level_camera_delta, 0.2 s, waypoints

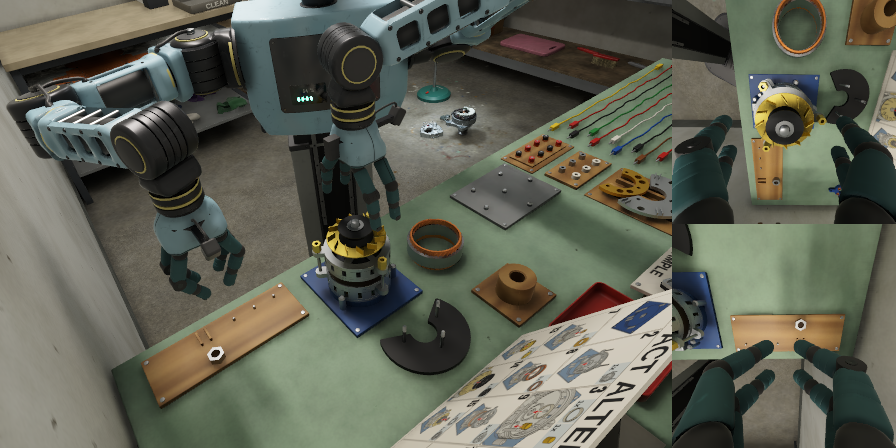R -216 441 419, 0 100 0, -81 0 -59, 20, tips 18 -18 131, 19 18 131, -19 18 131, -19 -18 131. L 1 414 542, 0 100 0, 59 0 -81, 108, tips 19 62 131, 19 -62 132, -19 -62 132, -19 62 131. Base. Camera 611, -6 65 76, 100 9 0

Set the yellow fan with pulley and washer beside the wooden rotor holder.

R500500500500500500501t500500500i500501500m500500500r500500500 L494527495500500500501t500500500i500500500m500500500r500500500 B500500500
